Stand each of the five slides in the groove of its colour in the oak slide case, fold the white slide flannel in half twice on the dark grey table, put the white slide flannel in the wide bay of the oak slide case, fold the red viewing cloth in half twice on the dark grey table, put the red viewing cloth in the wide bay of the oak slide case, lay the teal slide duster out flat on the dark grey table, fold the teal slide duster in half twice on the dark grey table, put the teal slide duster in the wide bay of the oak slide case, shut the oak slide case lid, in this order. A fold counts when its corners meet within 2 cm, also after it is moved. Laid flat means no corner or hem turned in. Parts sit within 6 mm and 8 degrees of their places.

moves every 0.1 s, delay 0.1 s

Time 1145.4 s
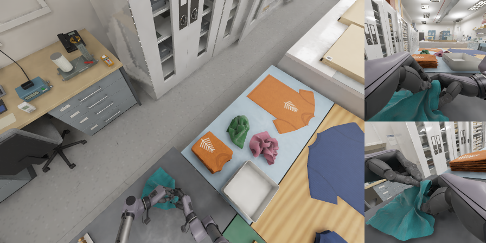C565 R486745234420553528522483596032t517538625i524585626m505585625r489540566l473537559e545650193 L487729237571570490454534418000t515463625i520455624m505452626r488457556l472460551e442645170

R504499507501498499500
R507499506502497498500
R509498508503496498500
R510497508502496498500
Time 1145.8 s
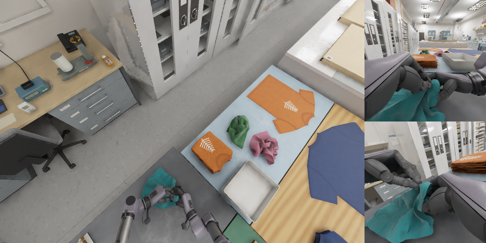C565 R487745237420554527519480596032t517538625i524585626m505585625r489540566l473537559e546650191 L487729237571570490454534418000t515463625i520455624m505452626r488457556l472460551e442645170

R511497507502496498500
R510497507502497499500
R509497507502498499500
R506498505
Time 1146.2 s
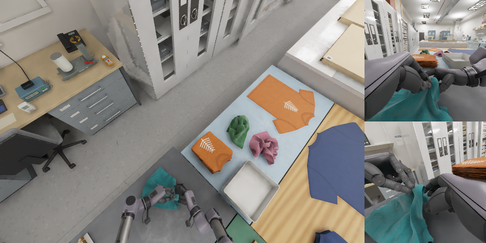C565 R491743240420555524513477596032t517538625i524585626m505585625r489540566l473537559e548649187 L487729237571570490454534418000t515463625i520455624m505452626r488457556l472460551e442645170

hold
R500500500
hold
R500500500500499500500i499493500m500493500
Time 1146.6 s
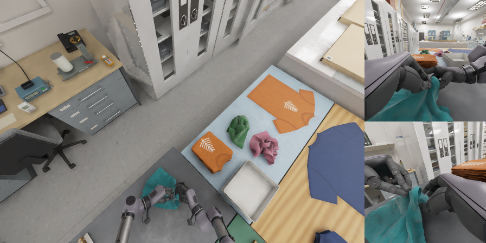C565 R493743241420556524512476596032t517538625i524585626m505585625r489540566l473537559e549649186 L487729237571570490454534418000t515463625i520455624m505452626r488457556l472460551e442645170

Ri499494501m500496502
R500500500500500500500m500496502
R500500500i500496501m500496502
Ri499495501m500494501
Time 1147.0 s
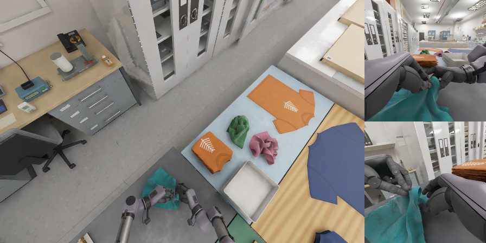C565 R493743241420556523511476596027t517538625i523580627m505580627r489540566l473537559e549649186 L487729237571570490454534418000t515463625i520455624m505452626r488457556l472460551e442645170

Ri499494500m500494500
Ri499493500m500493500
Ri499492499m500493499
Ri499493499m500493499
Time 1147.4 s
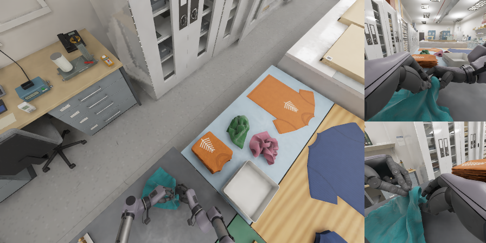C565 R493743241420556523511476596019t517538625i523571627m505572627r489540566l473537559e549649186 L487729237571570490454534418000t515463625i520455624m505452626r488457556l472460551e442645170

Ri499493499m500493499
Ri499494499m500493499
Ri499494499m500493499
hold
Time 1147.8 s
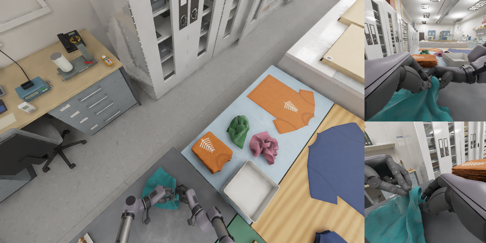C565 R493743241420556523511476596010t517538625i522563626m505563626r489540566l473537559e549649186 L487729237571570490454534418000t515463625i520455624m505452626r488457556l472460551e442645170

Rt498495500i500499500m500499500
R503499500500498500500t498492500i500504500m500504500
R505499500499497500500t498489500i501508500m500508500
R507499500499496500500t499489500i501510500m500510500
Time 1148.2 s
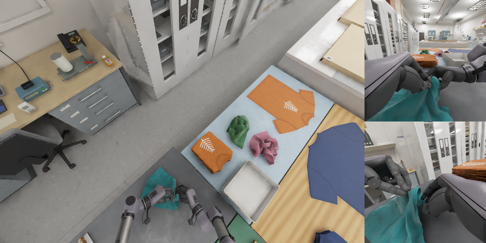C565 R494743241420556522509476597015t516532625i522562625m505562626r489540566l473537559e549649186 L487729237571570490454534418000t515463625i520455624m505452626r488457556l472460551e442645170

R507498501499495500500t499489500i501510500m500511500
R508498502499494500500t500489500i501510500m500510500 L499500502499498500500
R509498502499494500500 L498500504499496499500
R508498503499493500500 L497501506499495499500
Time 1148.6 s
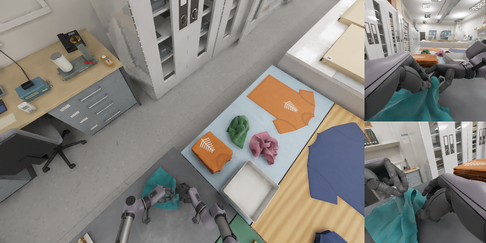C565 R497742241418556514502478597042t515518625i523576625m505576626r489540566l473537559e551649183 L487729237571570490456534417000t515463625i520455624m505452626r488457556l472460551e442645170

R507497505499493500500 L496501507498494500500
R506497507499493501500 L497501508498493500500
R506498506498493501500 L497501507498493499500
R506498507499493500500 L496501507498493499500
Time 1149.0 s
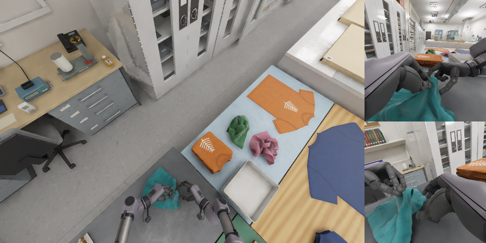C565 R500741243417555505492479598047t515516625i523578625m505577626r489540566l473537559e553649184 L485729241572569495464532412000t515463625i520455624m505452626r488457556l472460551e442645169

R506497508499494500500 L495500508498492499500
R506497508499494500500 L496500508497492499500
R506498507499493500500 L497500508497492499500
R505498507499494500500 L497501508498493500500
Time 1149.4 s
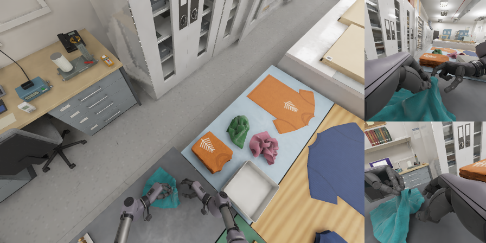C565 R502740245417555496483481597047t515516625i523578625m505577626r489540566l473537559e555650186 L483729244574568501475529407000t515463625i520455624m505452626r488457556l472460551e441645169

R504498507499495500500 L497501507498494500500
R504498506499495500500 L497500506499495499500
R504499505499496500500 L498500505499495499500
R502499503
